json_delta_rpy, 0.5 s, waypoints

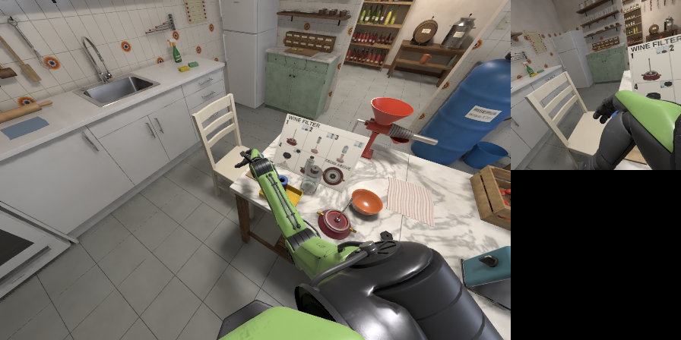R 683 -243 989, 62 43 -66, 56 -83 0, 74, tips 15 3 125, 24 91 125, 6 91 125, -10 40 66. Base. Camera 121 -35 1566, 61 -30 -74, -44 -90 0

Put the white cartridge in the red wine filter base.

{"arm": {"position": {"x": -23.0, "y": -144.8, "z": -19.7}, "rotation": {"roll": 0.3, "pitch": -0.6, "yaw": -13.1}, "thumb": {"thumb_x": 0.0, "thumb_y": -0.1, "thumb_z": 0.0}, "index": {"index_x": 0.0, "index_y": 0.2, "index_z": 0.0}, "middle": {"middle_x": -0.3, "middle_y": 0.0, "middle_z": -0.1}, "ring": {"ring_x": 0.0, "ring_y": 0.1, "ring_z": -0.2}}}
